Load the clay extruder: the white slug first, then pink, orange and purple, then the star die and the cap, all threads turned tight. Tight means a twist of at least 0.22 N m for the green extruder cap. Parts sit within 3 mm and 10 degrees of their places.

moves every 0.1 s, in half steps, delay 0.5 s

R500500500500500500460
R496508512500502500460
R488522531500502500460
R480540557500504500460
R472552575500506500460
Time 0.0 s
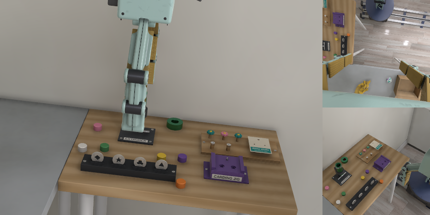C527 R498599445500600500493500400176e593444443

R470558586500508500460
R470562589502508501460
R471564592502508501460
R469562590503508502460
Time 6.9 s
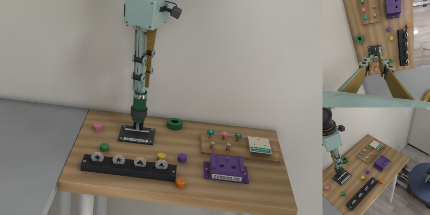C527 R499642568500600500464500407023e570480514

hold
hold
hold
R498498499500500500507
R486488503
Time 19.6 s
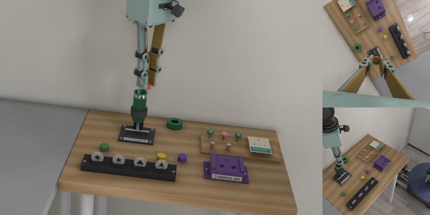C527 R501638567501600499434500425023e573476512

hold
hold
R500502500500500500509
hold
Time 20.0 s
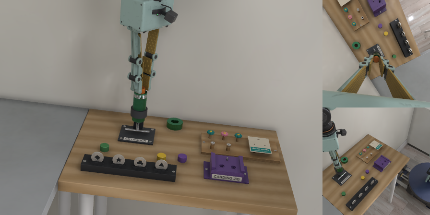C527 R499643569501600500434500425023e569481515

R500500500
hold
R501498498500500500507
R507488493500496500500
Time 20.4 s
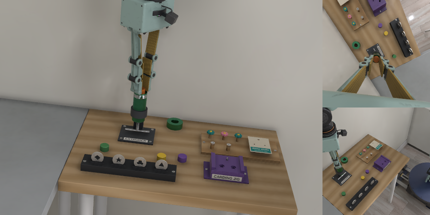C527 R499643569500600500434500425023e569481515

R517478485500488500500
R531484473500478500500
R542500464500470500500
R546514459500466500500
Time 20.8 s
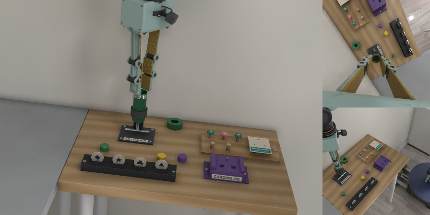C527 R499643569500600500434500425036e569481515

R547520460498464499500
R543528462498464499500
R541536465498464499500
R540540464499464497500
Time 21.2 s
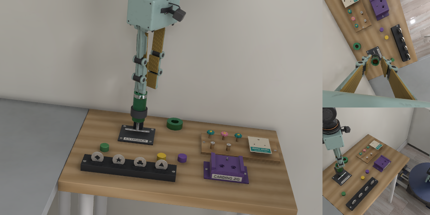C527 R504641565500600500443500418040e572477512

R538544466499464497500
R537548467498464499500
R537548467498464499500
R537550467498464499500
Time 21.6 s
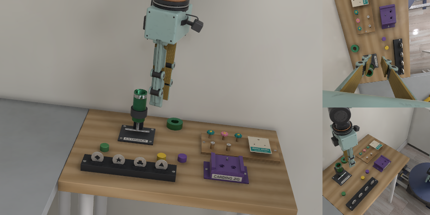C527 R512645558499600500464500407040e575472509

R534550468498466499500
R533544474500470500500
R526536477500474500500
R520526482500480500500
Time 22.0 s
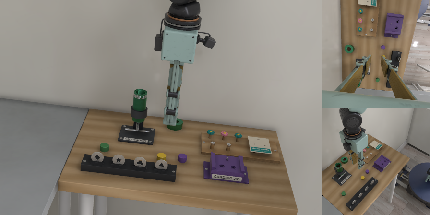C527 R521655550499600500493500400040e575473509

R512518489499488497500
R506508495499494497500
R501502498
hold
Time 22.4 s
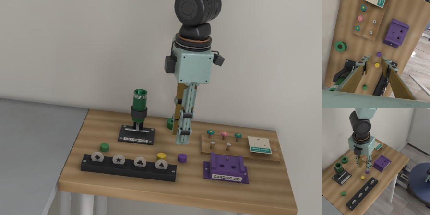C527 R527664544499600500515500401040e572475511

hold
R500522500
R500540500
R500548500
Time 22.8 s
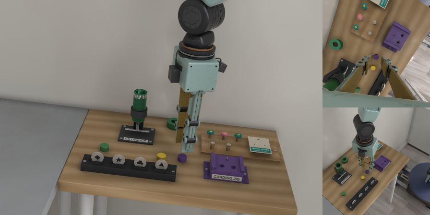C527 R530668541500600500525500403040e571477511

R500534500
R500520500
hold
hold
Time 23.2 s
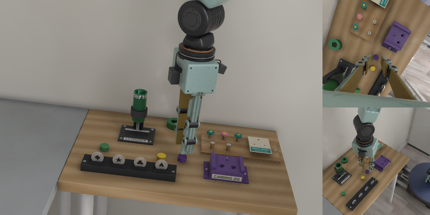C527 R531671541500600500525500403039e570478512

R500498500500500500482
hold
hold
hold
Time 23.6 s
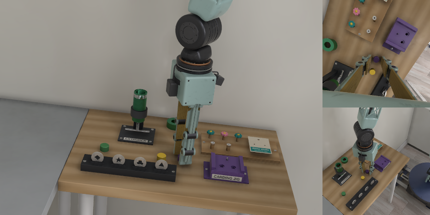C527 R530678541501600500525500403039e566484515

hold
hold
R496478502
R490452508
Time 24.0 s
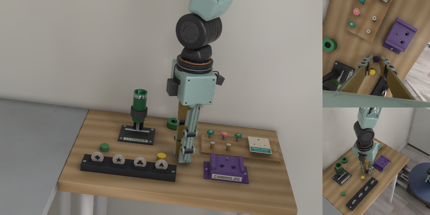C527 R530677541500600500525500403023e566484515

R472430519
R455422530
R445418537500500500500
R444414539
R440418541
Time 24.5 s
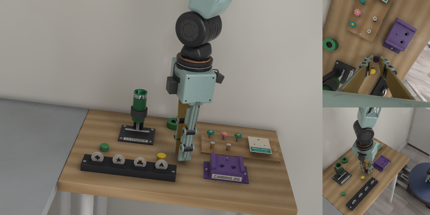C527 R530675542500600500525500403023e567483514

R437420542
R432430545
R424444550
R427464549
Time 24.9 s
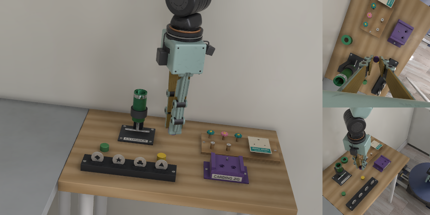C527 R521658548500600500525500403023e572475510

R433480544
R449492535
R464500524
R482502512
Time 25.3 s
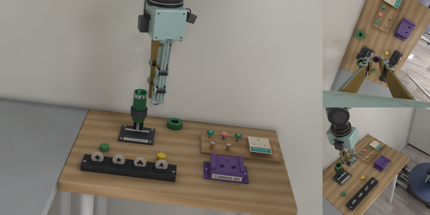C527 R509643556500600500525500403023e574473508

hold
hold
R502502501
hold
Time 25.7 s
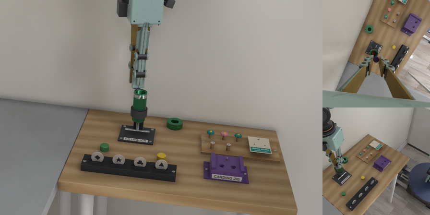C527 R495637565501600499525499403023e569478511

hold
R514502507
R529506515
R530514516
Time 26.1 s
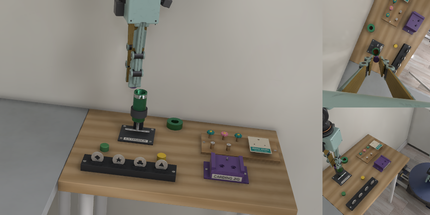C527 R493637566500600500525500403023e568480511

R520524509
R510528502
R503522502
R499510502
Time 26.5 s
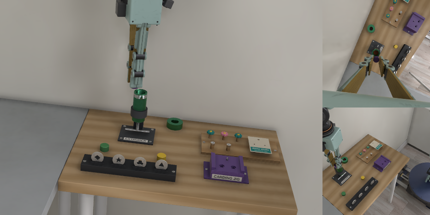C527 R495638567500600500525500403023e569479512

hold
hold
R501500498500500500509
hold
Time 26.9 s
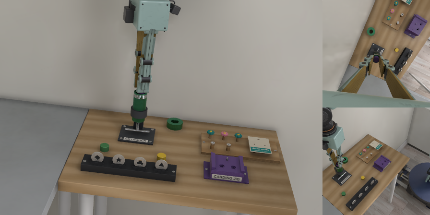C527 R499643569500600500525500403023e570480514

R500500500
hold
R498498499500500500507
R498488489505496496500
R495480475511490491500
